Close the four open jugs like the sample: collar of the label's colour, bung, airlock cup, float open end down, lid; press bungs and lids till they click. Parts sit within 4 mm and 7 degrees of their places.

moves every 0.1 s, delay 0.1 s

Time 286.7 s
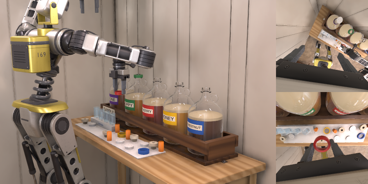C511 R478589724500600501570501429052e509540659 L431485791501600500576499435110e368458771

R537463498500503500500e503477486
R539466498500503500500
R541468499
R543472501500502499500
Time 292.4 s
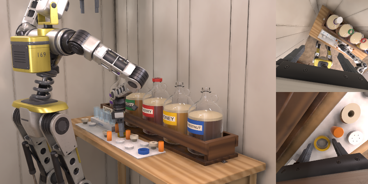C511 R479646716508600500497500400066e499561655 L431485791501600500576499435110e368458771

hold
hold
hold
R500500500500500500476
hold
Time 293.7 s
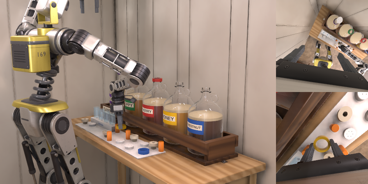C511 R477633717508600500499500400052e501557655 L431485791501600500576499435110e367458772

R505449499500497500500
R510450497499497500500
R516451496499497500500
R521453494500497500500
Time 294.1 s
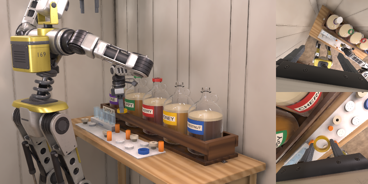C511 R480611716509600501504500400052e505548651 L431485791501600500576499435110e367458772

R524455492500496500500
R527457491499496500500
R530460490499496500500
R533462489500496500500
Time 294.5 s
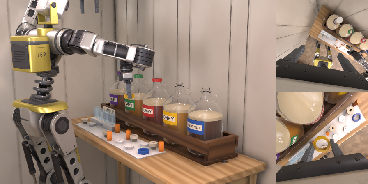C511 R491591712509600501509500400052e507537644 L431485791501600500576499435110e367458772

R536464488500496500500
R538467487500496500500
R539470486500496500500
R541473485500497500500
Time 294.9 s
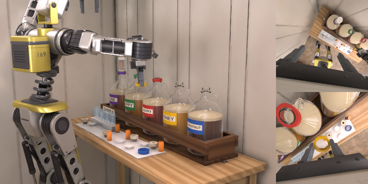C511 R507576706508600502516500401052e505528635 L431485791501600500576499435110e367458772

R543476483500497499500
R544479482500496499500
R545483481499496500500
R546488481499497500500
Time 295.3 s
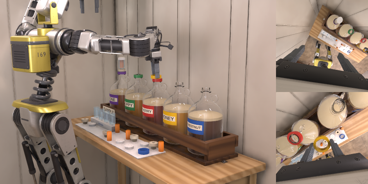C511 R525566699508600502521501402052e503524629 L431485791501600500576499435110e367458772

R545494481500497499500
R544499480500497499500
R538503482500497499500
R528506487
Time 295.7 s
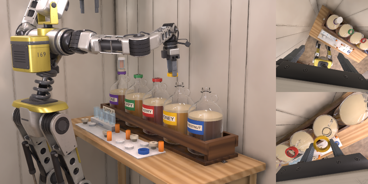C511 R545564690508600502525500403052e503524629 L431485791501600500576499435110e367458772

R517506492499498499500
hold
hold
R500500500
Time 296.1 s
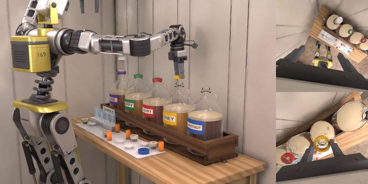C511 R551565687508600502528500404052e503524630 L431485791501600500576499435110e367458772

hold
R500505500
R499513500
R499517500
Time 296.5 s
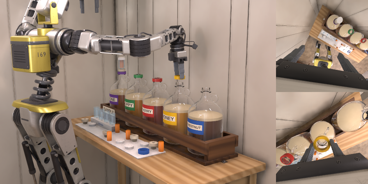C511 R551567687509600502528500404052e503524629 L431485791501600500576499435110e367458772

R500515500
R500513500
R500511500
R500507500
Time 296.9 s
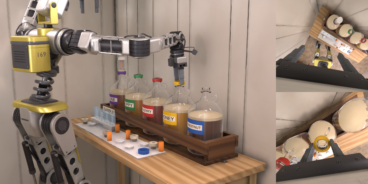C511 R551574687508600502528500404052e503525629 L431485791501600500576499435110e367458772

R500503500
hold
hold
R500500500501500500514
hold
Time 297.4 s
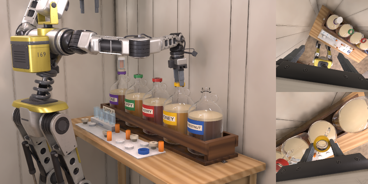C511 R551575687508600502528500404052e503525629 L431485791501600500576499435110e367458772

hold
hold
R499496500
R498487499e501495499
R487485498500501500500e497492493
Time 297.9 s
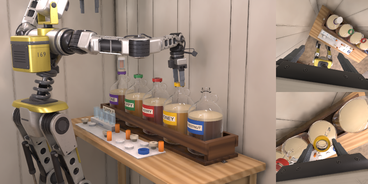C511 R551574687508600503528500404066e502525628 L431485791501600500576499435110e367458772

R470490496499502500500
R459502497500503500500
R456515499500503500500
R458527500500503501500
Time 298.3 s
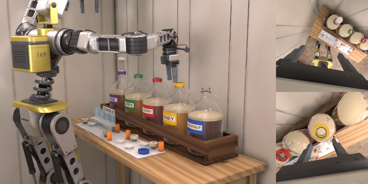C511 R540571686509600502525500403066e499522622 L431485791501600500576499435110e367458772

R462534500500504501500
R467538498500505501500
R471541496500504501500
R475543493500504500500
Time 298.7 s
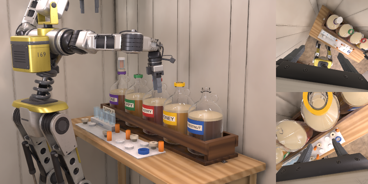C511 R523584686509600501519500402066e495520617 L431485791501600500576499435110e367458772

R477544489500505500500
R480544485501505500500
R483544482501505500500
R486543478500505500500
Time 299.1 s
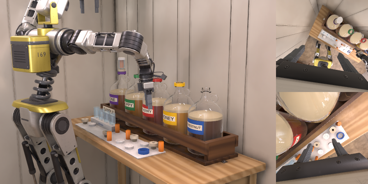C511 R513604681509600501512500401066e494520616 L431485791501600500576499435110e367458772

R488542474500504500500
R491540471500504500500
R493537467500504500500
R495534465500504500500
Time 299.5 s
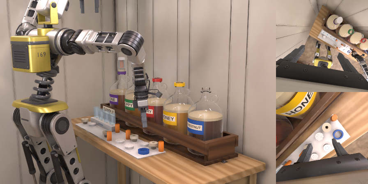C511 R507623670509600500505500400066e494521616 L431485791501600500576499435110e367458772

R497531465500504500500
R498525469500504500500
R499518475500503500500
R500511484
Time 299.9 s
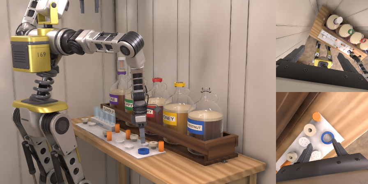C511 R506636655509600500499500400066e494522616 L431485791501600500576499435110e367458772

hold
hold
hold
hold
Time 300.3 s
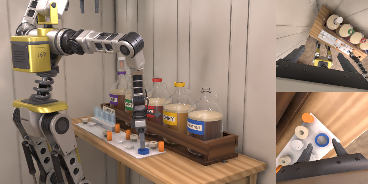C511 R505639651509600500498500400066e494522616 L431485791501600500576499435110e367458772

R501511500
R502521500
R501520499
R501512499
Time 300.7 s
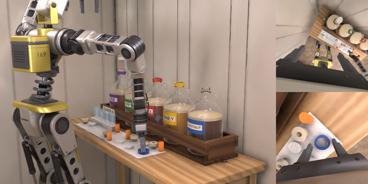C511 R506645651509600500498500400066e495525617 L431485791501600500576499435110e367458772

R500505500
hold
R500500500
hold
R500500500500501500476
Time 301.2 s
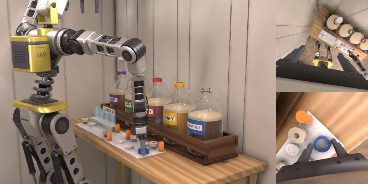C511 R506647651509600500498500400066e496528619 L431485791501600500576499435110e367458772

hold
R500500500500500500500
hold
R500498500
R500490501
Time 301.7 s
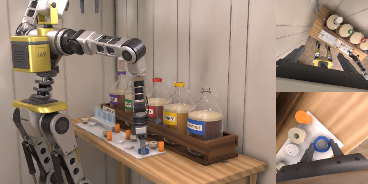C511 R506647651509600500498500400052e496528619 L431485791501600500576499435110e367458772

R501479503
R502467506
R504458509
R507453510e485475484
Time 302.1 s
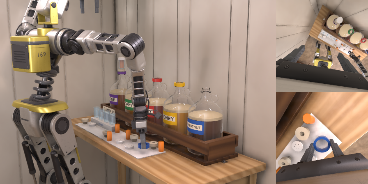C511 R507638652509600500497500400052e494522616 L431485791501600500576499435110e367458772

R510451510e482478483
R514451510
R517451509
R521452508
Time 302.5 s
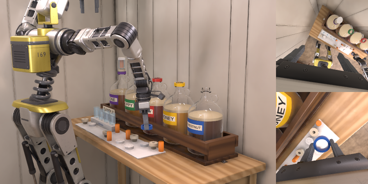C511 R511617657509600500497500400052e487512609 L431485791501600500576499435110e367458772

R524454507
R527455506
R530456505
R533458503
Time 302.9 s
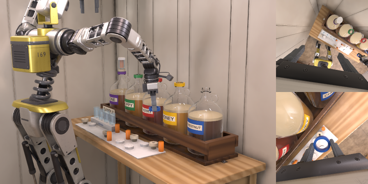C511 R521596660509600500497500400052e483507606 L431485791501600500576499435110e367458772

R535461502
R537463501
R540466499
R542469496
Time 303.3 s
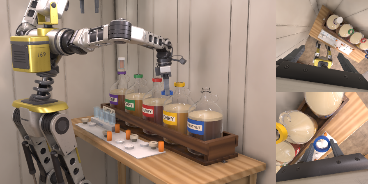C511 R536578661508600500497500400052e485509607 L431485791501600500576499435110e367458772

R545473493
R547478489
R548484486
R547492483
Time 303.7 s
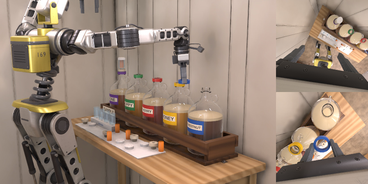C511 R555566658508600500497501400052e493516615 L431485791501600500576499435110e367458772

R543499481
R533503482
R523505486
R512503492
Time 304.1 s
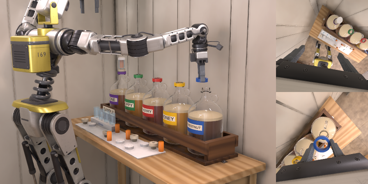C511 R573565650507600501497501400052e502524627 L431485791501600500576499435110e367458772

R505501497
hold
hold
R500509500
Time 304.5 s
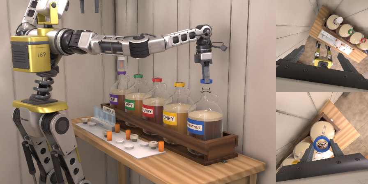C511 R576565648508600500497500400052e503525629 L431485791501600500576499435110e367458772

R500517500
R500518500
R500514500
R499511500
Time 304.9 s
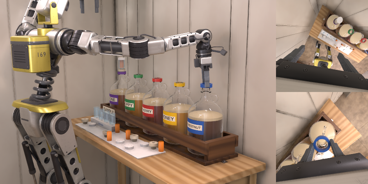C511 R576571648509600500497500400052e503526628 L431485791501600500576499435110e367458772

R500509500
R500506500
hold
hold
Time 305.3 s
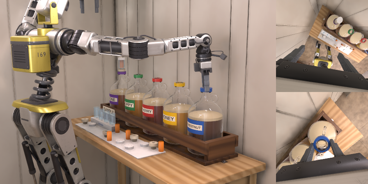C511 R576575648509600500497500400052e502526628 L431485791501600500576499435110e367458772

hold
hold
R500500500500500500514
hold
hold
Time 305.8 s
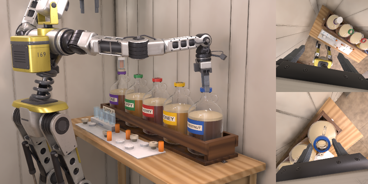C511 R576575648509600500497500400066e502526628 L431485791501600500576499435110e367458772

hold
R500499500
R499491501
R495482504
R483478512
R470479520500499499490
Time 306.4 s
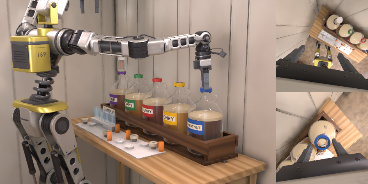C511 R575571649509600500497500400066e502525627 L431485791501600500576499435110e367458772

R460484525
R455490527500499500500
R453498527500499500500
R452506526501499500500e486488483
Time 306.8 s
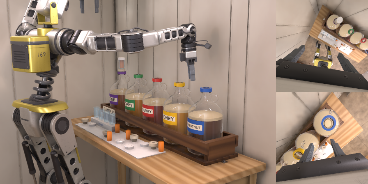C511 R559564659511599499499499400056e496518617 L431485791501600500576499435110e367458772

R452514524501499500500
R454521521501498500500
R457528518500498500500
R460533516500499499500
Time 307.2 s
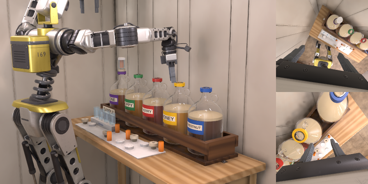C511 R539569669512599500501500400056e490513611 L431485791501600500576499435110e367458772

R463539512501499499500
R467542508
R472545505500498499500
R477548502
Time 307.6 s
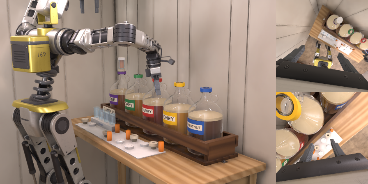C511 R523585675514599500502500400056e489512610 L431485791501600500576499435110e367458772

R482550498500498499500
R487552494
R493552490501499499500
R498551487501499499500
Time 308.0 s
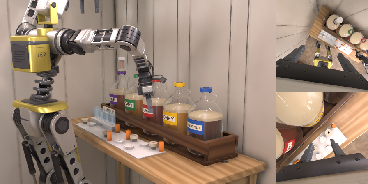C511 R514611674515599500505500400056e493518615 L431485791501600500576499435110e367458772

R502548484500499499500
R506544483500499499500
R507534486500499499500
R506523489500499499500
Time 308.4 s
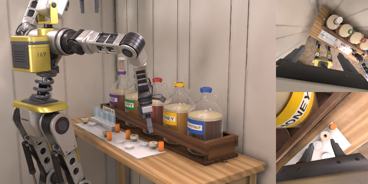C511 R515629668516599501507500400056e496523618 L431485791501600500576499435110e367458772

R503512494
R502503498
hold
hold
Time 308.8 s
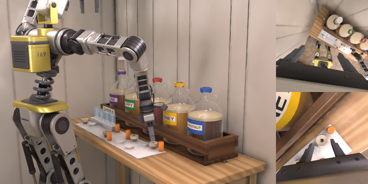C511 R517635665517599501508500400056e496526619 L431485791501600500576499435110e367458772

R502509501
R503518501
R502517500
R502511500
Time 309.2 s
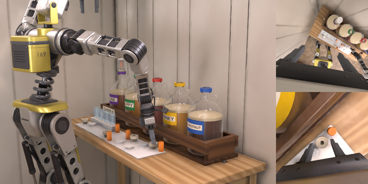C511 R518640665517599501507500400056e497529620 L431485791501600500576499435110e367458772

R501506500
hold
hold
hold
R500499500500500500476
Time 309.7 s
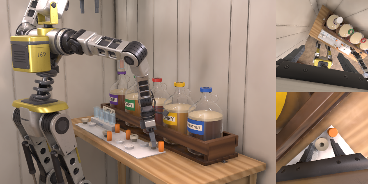C511 R518643665517598501508500400056e498531621 L431485791501600500576499435110e367458772

hold
hold
hold
R500495500
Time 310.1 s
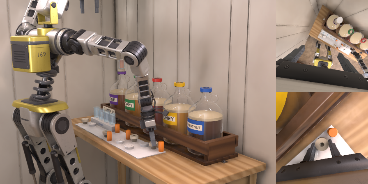C511 R518642665517599501508500400042e497531621 L431485791501600500576499435110e367458772

R499485500
R497471500
R496459499
R496451498
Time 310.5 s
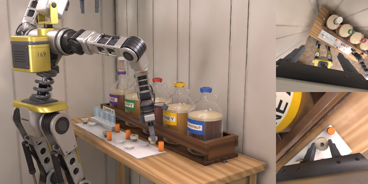C511 R517633665517598501507500400042e496526619 L431485791501600500576499435110e367458772

R500447498e483468481
R505446499e481470482
R510446499
R515447498
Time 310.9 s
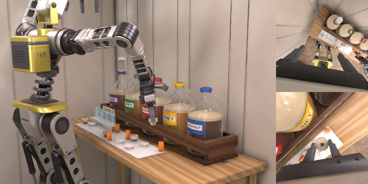C511 R518610664518598501507500400042e490512611 L431485791501600500576499435110e367458772

R519449497
R524451497
R529452496
R533455495
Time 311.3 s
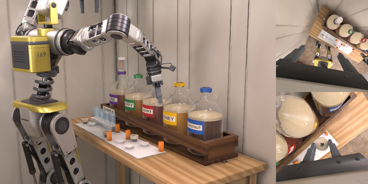C511 R527587663517599501508500400042e483504607 L431485791501600500576499435110e367458772

R537459494
R540463493
R544467492
R547472490
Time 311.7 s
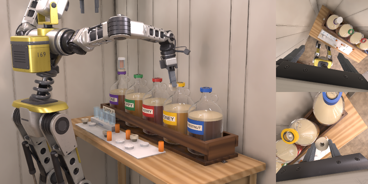C511 R544569660517599501508500400042e484505607 L431485791501600500576499435110e367458772

R549478487
R549486484
R548496482
R541503482
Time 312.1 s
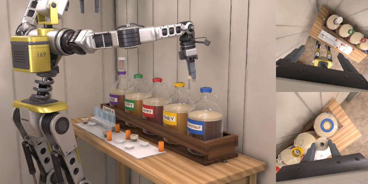C511 R565561654516599502508501400042e493515615 L431485791501600500576499435110e367458772

R531507485
R519506490
R508503496
hold
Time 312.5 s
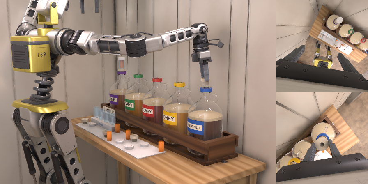C511 R576563648516599502507500400042e500524624 L431485791501600500576499435110e367458772

hold
hold
R500505500
R500510499
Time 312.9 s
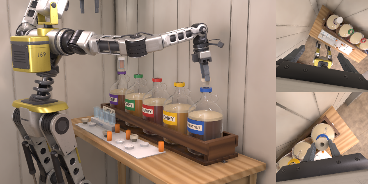C511 R576564648517599501507500400042e500524624 L431485791501600500576499435110e367458772

R500512499
R500512500
R500510500
R500508500
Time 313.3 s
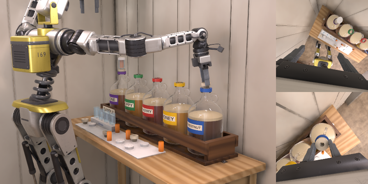C511 R576569648517599501507500400042e499524623 L431485791501600500576499435110e367458772

R500509500
R501510500
R501514500
R501517500
